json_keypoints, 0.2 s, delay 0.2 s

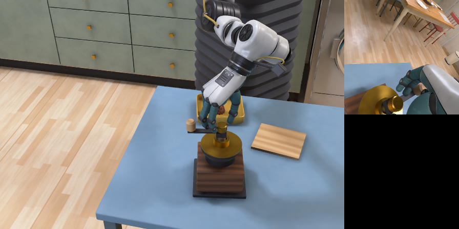R 507 -536 199, 0 0 -100, 0 -100 0, 39, tips 15 20 124, 24 74 125, 6 74 125, -10 41 64, -22 40 58. Base. Camera 1186 -1091 902, -68 41 -61, 54 84 -3
{"arm": {"points": [506.4, -536.4, 319.3, 506.5, -506.5, 199.4, 506.6, -565.6, 199.2], "thumb": [14.8, 19.8, 123.9], "index": [23.6, 73.9, 125.2], "middle": [6.0, 74.0, 124.9], "ring": [-9.8, 41.3, 64.1], "little": [-21.8, 39.5, 58.3]}, "base": [0.0, 0.0, 0.000]}

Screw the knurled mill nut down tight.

{"arm": {"points": [490.0, -520.9, 380.8, 479.6, -471.4, 261.0, 500.7, -569.1, 260.5], "thumb": [14.8, -0.5, 124.0], "index": [23.6, 94.2, 125.2], "middle": [6.0, 94.7, 125.0], "ring": [-9.8, 40.4, 65.4], "little": [-20.8, 39.5, 59.3]}, "base": [-0.1, 0.1, 0.000]}
